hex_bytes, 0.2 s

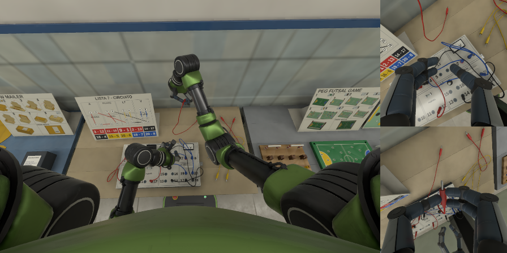R -28 613 467, 22 97 -8, 92 -23 -31, 6, tips 0 -12 129, 12 11 131, -12 11 130. L -89 691 235, 14 82 55, 81 23 -54, 23, tips 0 21 146, 12 -19 147, -12 -19 147. Base. Head 0 62. Camera 905, 0 88 47, 100 0 0

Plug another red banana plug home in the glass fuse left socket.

6A07469766EF69182EFFF8008008008008008008008008008F66F68618C599C85BD09800800800800800800800800800800800800800800
